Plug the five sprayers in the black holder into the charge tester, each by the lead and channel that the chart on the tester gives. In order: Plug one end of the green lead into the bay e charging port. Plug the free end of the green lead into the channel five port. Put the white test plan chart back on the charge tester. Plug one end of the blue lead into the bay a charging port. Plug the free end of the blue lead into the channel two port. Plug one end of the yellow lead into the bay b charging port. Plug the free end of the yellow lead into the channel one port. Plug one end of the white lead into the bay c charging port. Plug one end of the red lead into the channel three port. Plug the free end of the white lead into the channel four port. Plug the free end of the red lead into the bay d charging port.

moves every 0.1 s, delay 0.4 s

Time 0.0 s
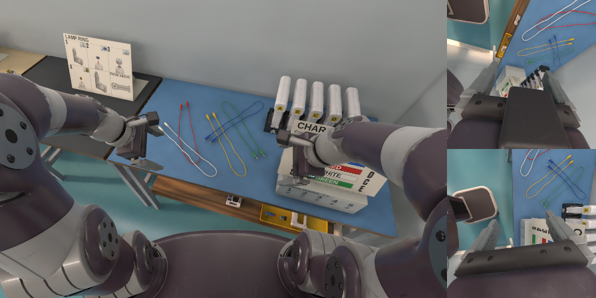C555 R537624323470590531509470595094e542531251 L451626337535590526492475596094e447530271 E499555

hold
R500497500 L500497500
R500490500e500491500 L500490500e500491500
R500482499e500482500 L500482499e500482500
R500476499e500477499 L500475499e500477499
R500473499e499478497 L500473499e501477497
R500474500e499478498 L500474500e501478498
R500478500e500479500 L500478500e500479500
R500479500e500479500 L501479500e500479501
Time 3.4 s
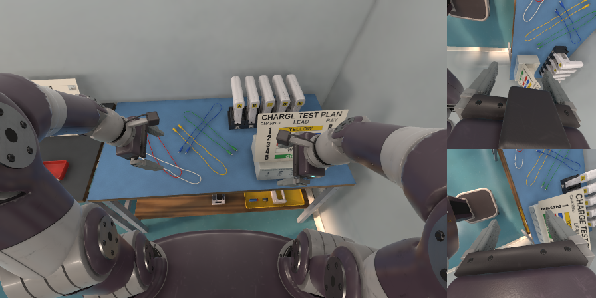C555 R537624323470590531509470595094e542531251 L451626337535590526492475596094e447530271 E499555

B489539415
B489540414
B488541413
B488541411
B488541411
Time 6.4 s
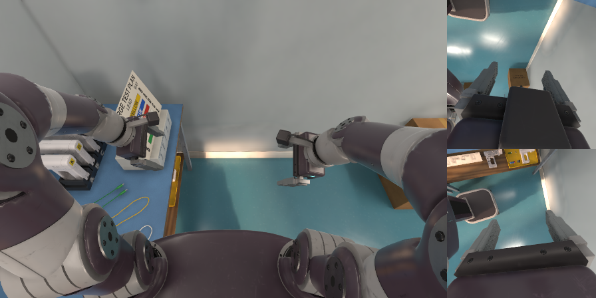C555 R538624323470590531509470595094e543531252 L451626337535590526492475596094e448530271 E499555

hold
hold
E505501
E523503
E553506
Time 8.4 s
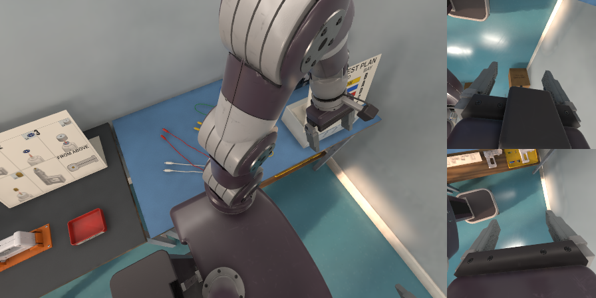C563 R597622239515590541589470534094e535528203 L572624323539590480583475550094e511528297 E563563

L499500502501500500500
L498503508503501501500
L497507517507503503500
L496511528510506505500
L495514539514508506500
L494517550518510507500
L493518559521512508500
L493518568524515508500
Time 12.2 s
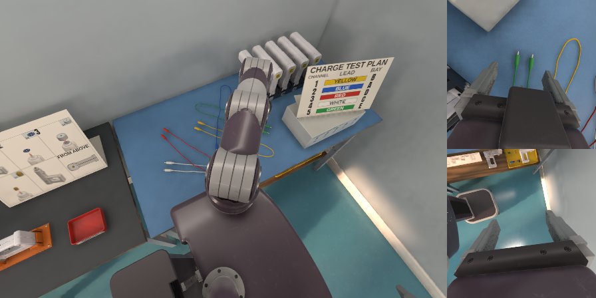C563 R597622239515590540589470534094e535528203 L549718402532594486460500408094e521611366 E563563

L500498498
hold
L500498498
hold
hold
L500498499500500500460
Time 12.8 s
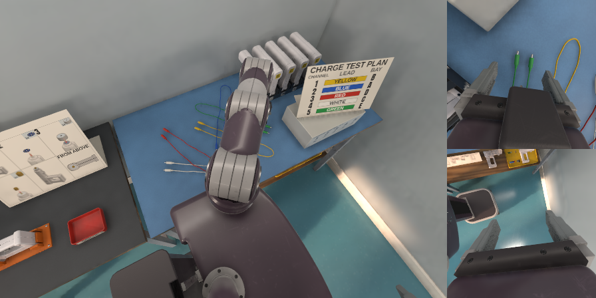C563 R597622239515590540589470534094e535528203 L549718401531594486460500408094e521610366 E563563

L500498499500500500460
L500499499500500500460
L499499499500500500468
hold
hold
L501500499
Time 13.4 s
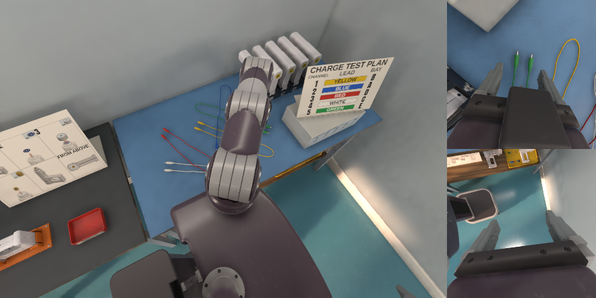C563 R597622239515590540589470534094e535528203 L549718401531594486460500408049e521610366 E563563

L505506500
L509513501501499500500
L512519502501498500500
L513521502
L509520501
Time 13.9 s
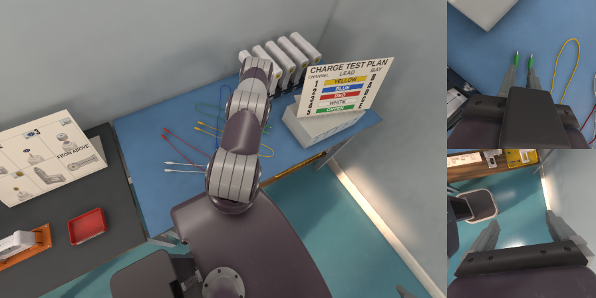C563 R597622239515590540589470534094e535528203 L549718401531594486460500408026e522612366 E563563

L504515500
L501510499
L501505499
L500504498
hold
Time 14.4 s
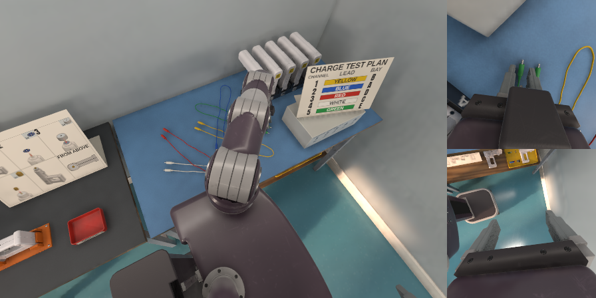C563 R597622239515590540589470534094e535528202 L554728403531594487461500408026e524625364 E563563

hold
L497501499
L494498499499500500493
hold
L497499499
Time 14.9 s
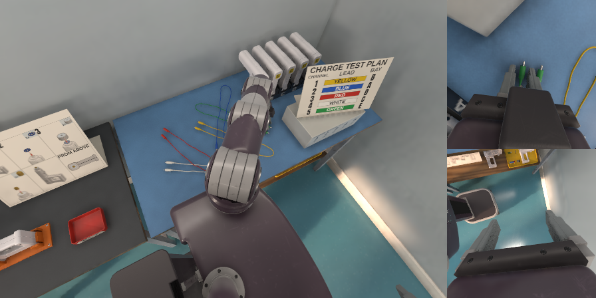C563 R597622239515590541589470534094e536528203 L555730404532594488462501408026e524626364 E563563

hold
hold
hold
L499499499500500500481
hold
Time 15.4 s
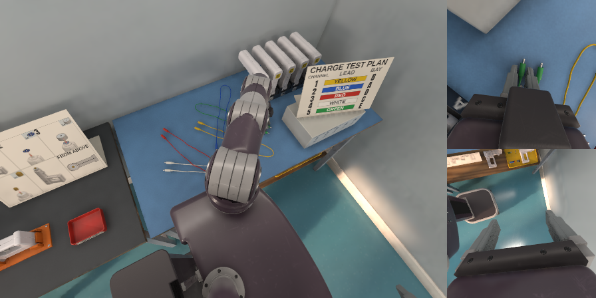C563 R597622239515590540589470534094e535528202 L553730403532594487461500408019e523626364 E563563

hold
hold
hold
hold
hold
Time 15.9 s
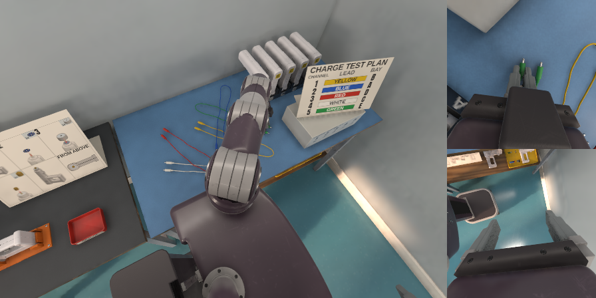C563 R597622239515590540589470534094e535528203 L553730403532594487461500408011e523626364 E563563

hold
L498488499
L496477500500499500500
L494468502500496500500
L492466502500493500500
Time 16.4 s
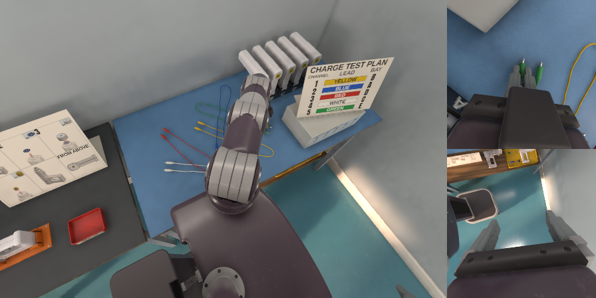C563 R597622239515590540589470534094e535528203 L553730403532594487462500408011e523626364 E563563

L491474502500488500500
L491486502499483501500
L491494501499480501500
L491495502500480500500
L491495501500481500500
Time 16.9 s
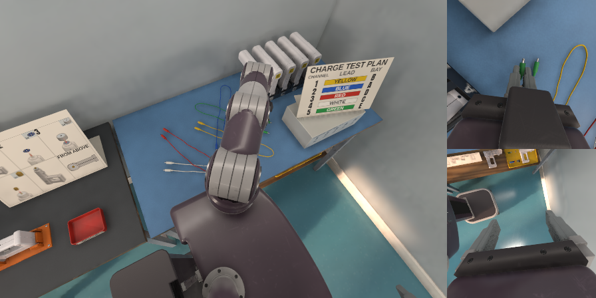C563 R597622239515590540589470534094e535528203 L550717404533594490469501405011e521609366 E563563

L491495501500481501500
L491496501500480501500
L492496502500480500500
L491496501500480500500
L491496501500481501500
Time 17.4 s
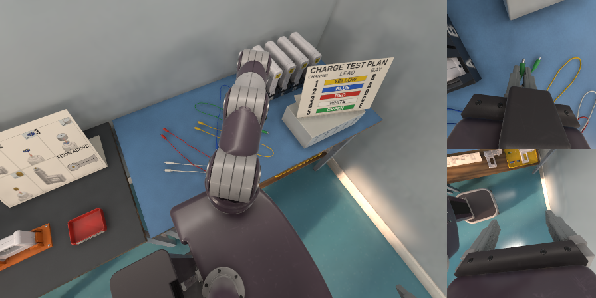C563 R597622239515590540589470534094e535528203 L545714405534594502507500400011e518602366 E563563

L491496501501481501500
L491497501501480500500
L490497501500480500500
L490496501500481501500
L490495502500481501500
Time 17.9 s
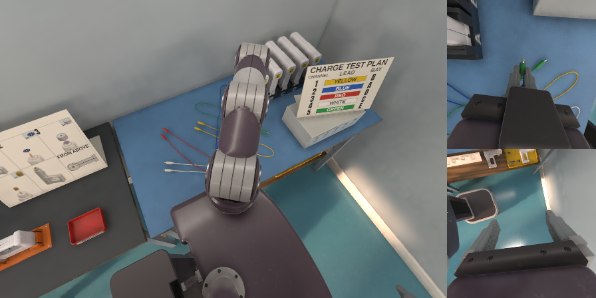C563 R597622239515590540589470534094e535528203 L541713407531594513539500408011e517598365 E563563

L490496501500480500500
L490496500500480500500
L489496500500480501500
L489496500500480501500
L490496501500480500500
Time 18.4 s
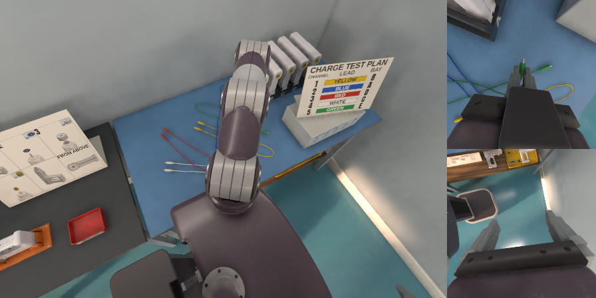C563 R597622239515590540589470534094e535528203 L535712408525594524569500428011e516595363 E563563

L490496500500481500500
L489496500500481501500
L489496500500480501500
L490496500500480501500
L490497499500480500500
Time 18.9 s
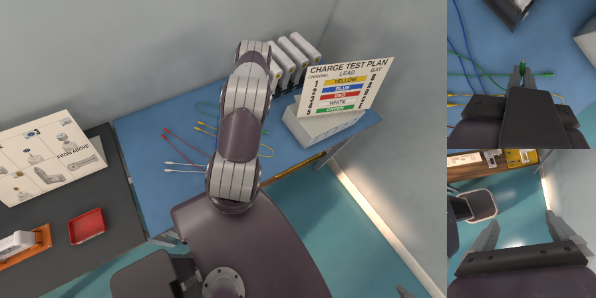C563 R597622239515590540589470534094e535528203 L529710408514594531592499461011e516593360 E563563

L489496500501481500500
L489496499500481501500
L489496499500480501500
L490496499500480500500e503499500
L490496499500480500500e502498501
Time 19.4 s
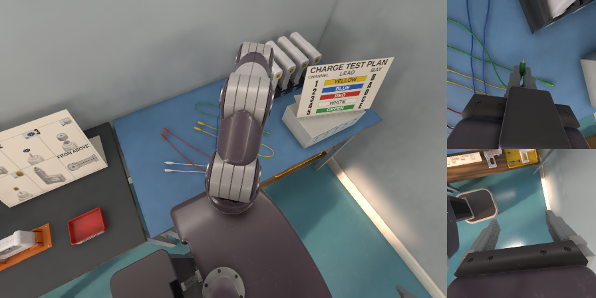C563 R597622239515590540589470534094e535528203 L524709409503594534600499493011e517593357 E563563

L490496499500481501500e502499502
L490496499500483501500e502500501
L492497498500487501500e501500501
L495497499500491500500e501500501
L497498499500495500500e500500501
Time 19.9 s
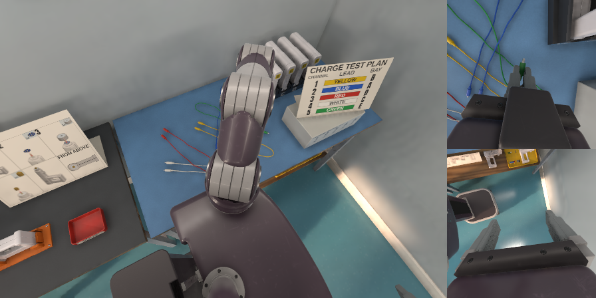C563 R597622239515590540589470534094e536528203 L519708409490594533596500529011e518593356 E563563

Le500500501
Re499502500
hold
hold
B501500500
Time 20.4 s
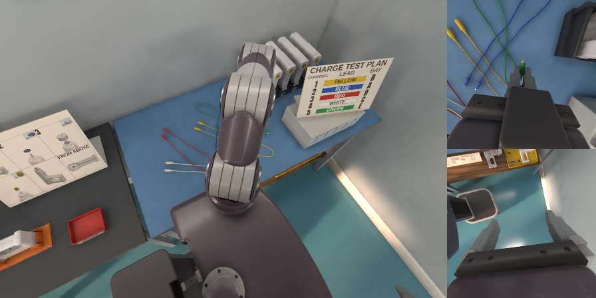C563 R597622239515590540589470534094e536528203 L516707409484594530589500546011e518593357 E563563

B510500500
B524500500
L503500500 B537501500
B543501500
B539501500
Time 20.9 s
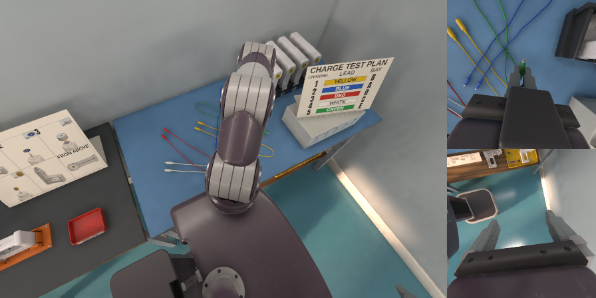C563 R598622239515590540589470534094e537528203 L516706409484594530589500546011e519592358 E563563

B525500500
hold
B501500500
B500500500
B502500500
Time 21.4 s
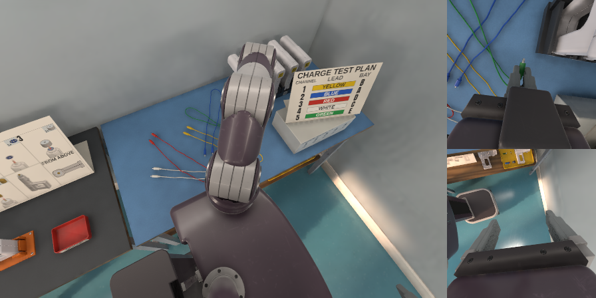C563 R596623238514591540589471534094e532528201 L514707408483594530589501546011e514592355 E563563

B504500500
B506500500
B507500500
B507500500
B507500500
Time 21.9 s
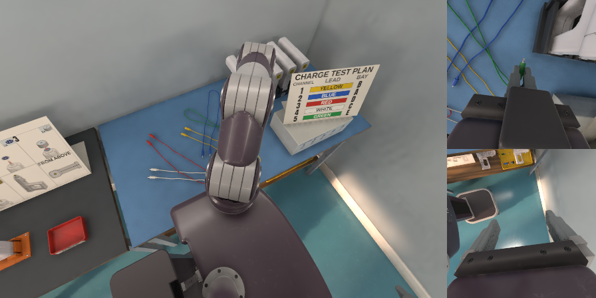C563 R598621239515590541589469534094e537528204 L517706409485594530589500545011e520592358 E563563

B508500500
B509500500
B510500500
B510500500
B511501500
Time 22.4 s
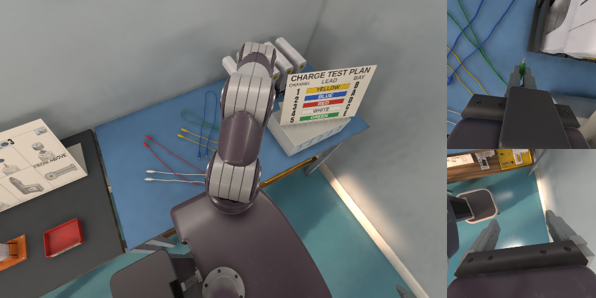C563 R598622239515590540589470534094e536528203 L516707409484594530589500545011e519592357 E563563

B511501500
B511500500
B511500500
B511500500
B511500500
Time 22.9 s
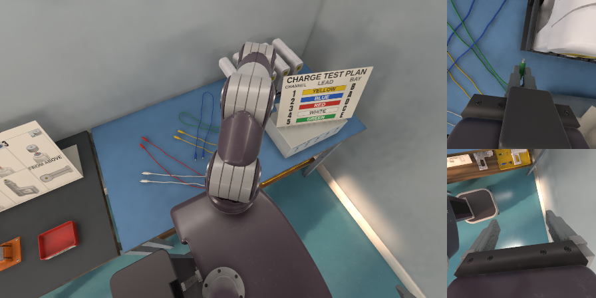C563 R597622239515590540589470534094e536528203 L516707409484594530589500546011e519592357 E563563

B511500500
B510500500
B509500500
B509500500
B509500500
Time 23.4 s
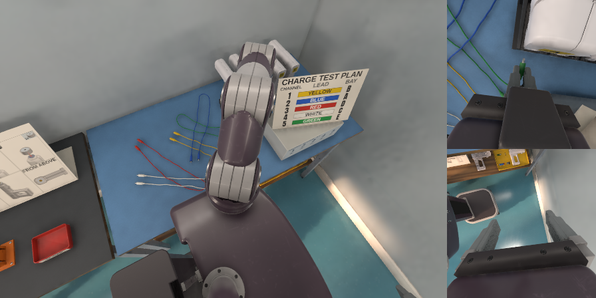C563 R597622239515590540589470534094e536528203 L516707409484594530589500545011e519592357 E563563

B508500500
B507500500
B506500500
B505500500
B505500500
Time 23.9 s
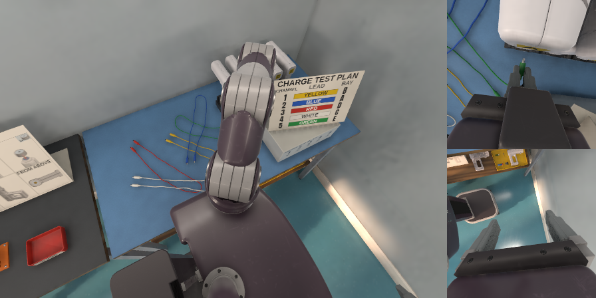C563 R597622239515590540589470534094e536528203 L516707409484594530589500546011e518592357 E563563

hold
B502500500
hold
hold
B501500500
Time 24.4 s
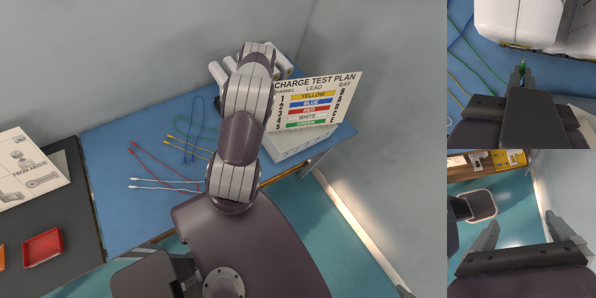C563 R597622239515590540589470534094e536528203 L516707409484594530589500546011e518592357 E563563

hold
hold
B501500500
B502500500
B503500500
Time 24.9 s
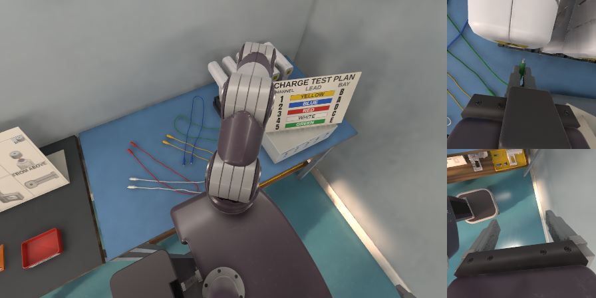C563 R598622239515590540589470534094e536528203 L516707409484594530589500545011e518592357 E563563

B503501500
B503501500
B503500500
B503500500
B504500500
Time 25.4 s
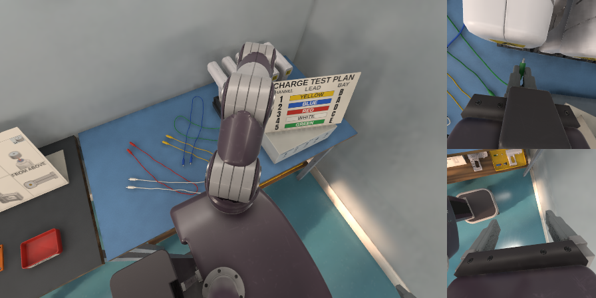C563 R597622239515590540589470534094e536528203 L516707409484594530589500545011e518592357 E563563

B504500499
B505500500
B505500500
B505500500
B505500500
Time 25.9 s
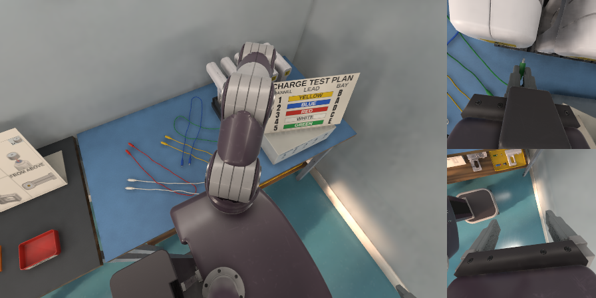C563 R598622239515590540589470534094e536528203 L516707409484594530589500545011e519592357 E563563

B505500500
B505500500
L500499499501499500500 B505500500
B506500500
B506500500
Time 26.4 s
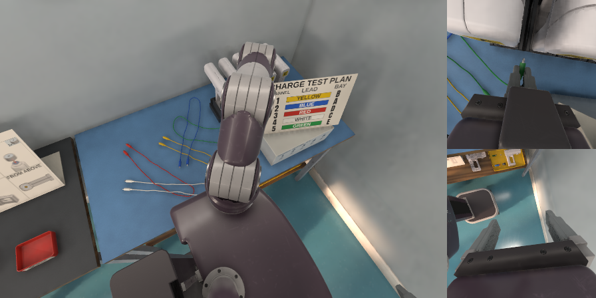C563 R597622239515590540589470534094e536528203 L516707409484594530589500545011e518592357 E563563

B506500500
B505500500
B505500500
B506500500
B506500500
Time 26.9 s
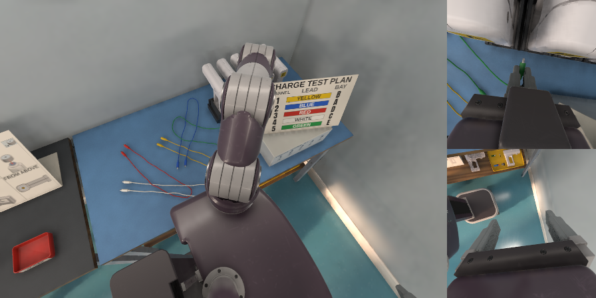C563 R597622239515590540589470534094e536528203 L516707409484594531589500546011e518592357 E563563

B505500500
B505500500
B505500500
B505500500
B505500500
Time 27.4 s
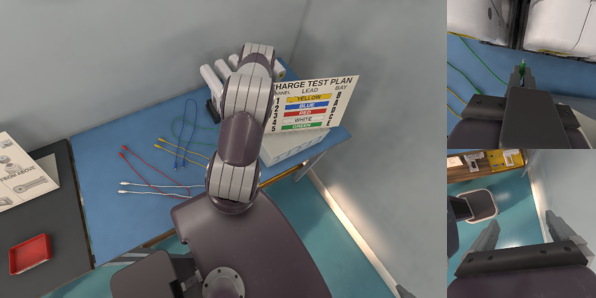C563 R597622239515590540589470534094e536528203 L516707409484594531589500546011e518592356 E563563

B505500500
B505500500
B504500500
B504500500
B503500500
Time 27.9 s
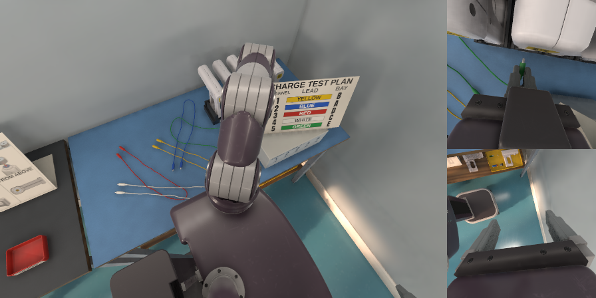C563 R597622239515590540589470534094e536528203 L516707409485594531589500546011e518592357 E563563

B503500500
B503500500
B503500500
B502501500
B502501500
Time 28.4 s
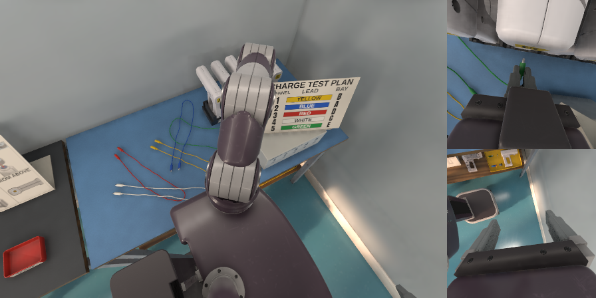C563 R597622239515590540589470534094e535528203 L516707409484594531589500546011e518592356 E563563

hold
B501500500
hold
hold
B501500500
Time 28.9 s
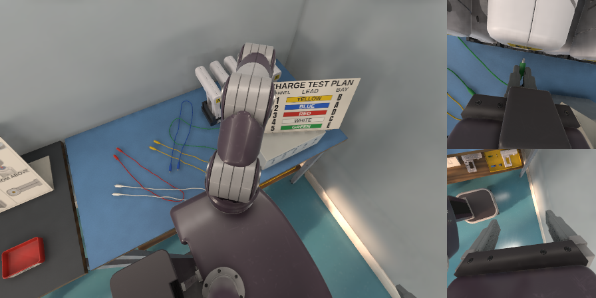C563 R597622239515590540589470534094e536528203 L516707409484594531589500546011e518592356 E563563

B502500500
B503500500
B505500500
B507500500
B508500500
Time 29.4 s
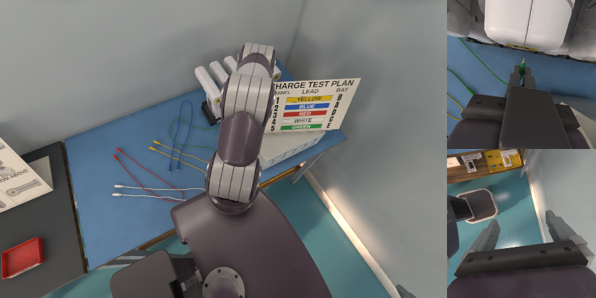C563 R598622239515590540589470534094e536528203 L516707409484594531589500546011e518593357 E563563

B509500500
B510500500
B510500500
L500499499500500500500 B510500500
B510500500
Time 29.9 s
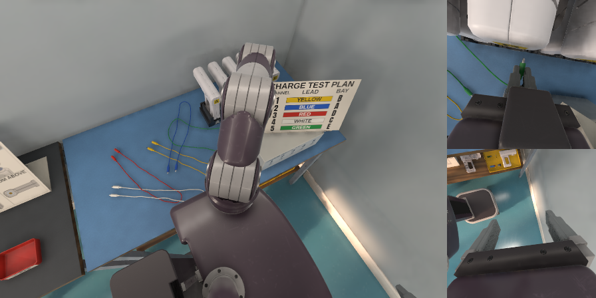C563 R597622239515590540589470534094e536528203 L516707409484594531589500546011e519592357 E563563

L500498499 B510500500
B510500500
B509500500
B508500500
B507500500
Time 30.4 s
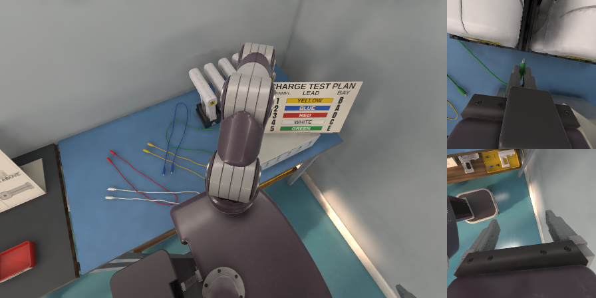C563 R597622239515590540589470534094e536528203 L516707409485594531589500546011e518592357 E563563

B505500500
B503500500
hold
B501500500
B502500500
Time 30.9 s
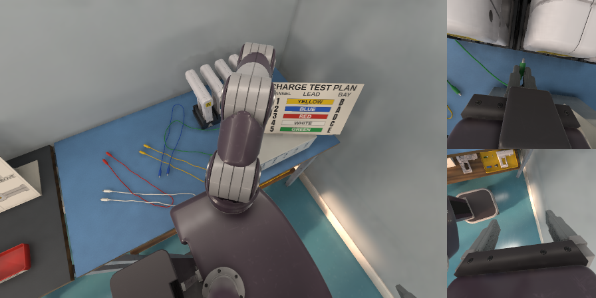C563 R597622239515590540589470534094e535528203 L516707409485594530589500546011e518592356 E563563

B503500500
B505500500
B507500500
B508500500
B509500500
